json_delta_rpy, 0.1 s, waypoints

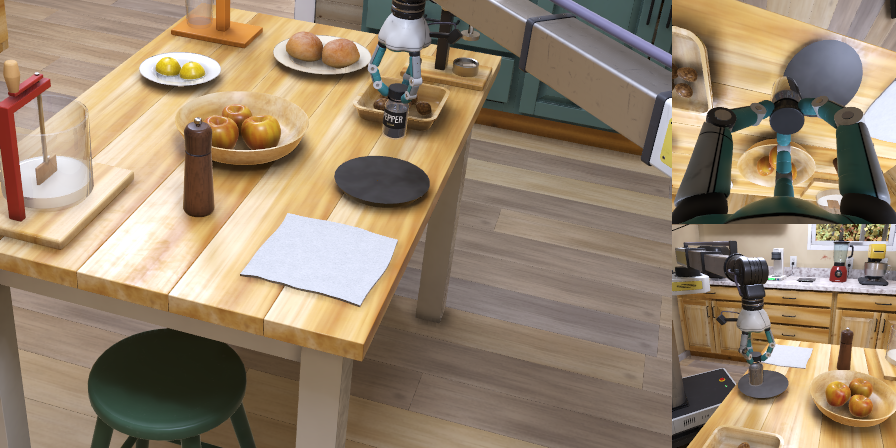R 42 -958 162, 0 0 -100, 88 48 0, 32, tips 0 -21 146, 23 14 146, -21 12 145. Camera 988 512 954, -42 -74 -53, -89 46 6

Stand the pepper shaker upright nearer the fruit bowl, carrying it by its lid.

{"arm": {"position": {"x": -30.1, "y": -32.1, "z": -0.3}, "rotation": {"roll": -0.3, "pitch": 0.3, "yaw": -1.9}, "grip": 0.12, "thumb": {"thumb_x": 0.0, "thumb_y": 18.4, "thumb_z": -8.8}, "index": {"index_x": -23.8, "index_y": -14.3, "index_z": -12.9}, "middle": {"middle_x": 22.7, "middle_y": -12.0, "middle_z": -12.8}}}
